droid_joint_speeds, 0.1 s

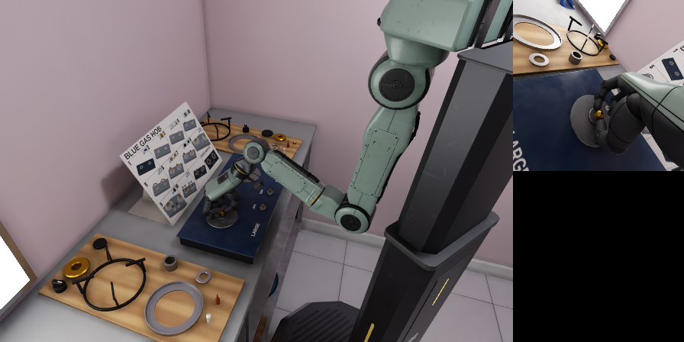R joints -28 -3 117 23 -85 -36, 411 285 68, 0 0 -100, 37 93 0, 5, tips 14 38 129, 33 71 131, 8 53 85, -13 50 75. Torso joints 687. Base. Camera -322 630 865, 66 -44 -61, -54 -84 1

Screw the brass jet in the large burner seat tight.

[0.00, 0.00, 0.00, 0.00, 0.00, 0.00, 1.00, 0.020, 0.019, -0.005, -0.016, -0.028, -0.005, 0.000, 0.000, 0.000, 0.000, 0.000, 0.000, 0.000, 0.000, 0.000, 0.00]
